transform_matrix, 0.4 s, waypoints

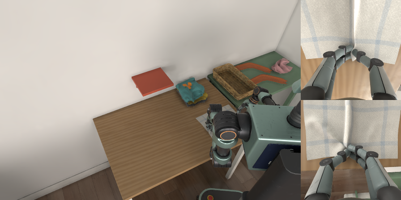R 553 -31 23, -17 39 -91, 85 53 7, 0, tips 0 -9 146, 12 1 146, -12 3 148. L 429 184 18, 9 -5 -99, -87 -49 -5, 0, tips 0 11 146, 12 -3 147, -12 -4 147. Base. Camera -497 478 1297, 67 9 -74, 10 -99 -3
right matrix: -0.504 0.847 -0.172 0.553 0.755 0.528 0.388 -0.031 0.419 0.066 -0.906 0.023; gripper: 0.000; thumb: 0.000 -0.009 0.146; index: 0.012 0.001 0.146; middle: -0.012 0.003 0.148
left matrix: 0.481 -0.873 0.086 0.429 -0.873 -0.486 -0.052 0.184 0.087 -0.050 -0.995 0.018; gripper: 0.000; thumb: 0.000 0.011 0.146; index: 0.012 -0.003 0.147; middle: -0.012 -0.004 0.147
base: 0.000 0.000 0.000

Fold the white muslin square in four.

right matrix: -0.503 0.847 -0.172 0.553 0.756 0.528 0.387 -0.031 0.419 0.065 -0.906 0.023; thumb: 0.000 0.000 0.143; index: 0.012 -0.003 0.145; middle: -0.012 -0.005 0.144
left matrix: 0.480 -0.874 0.079 0.426 -0.873 -0.484 -0.054 0.184 0.086 -0.043 -0.995 0.014; thumb: 0.000 -0.001 0.140; index: 0.012 0.009 0.142; middle: -0.012 0.005 0.142
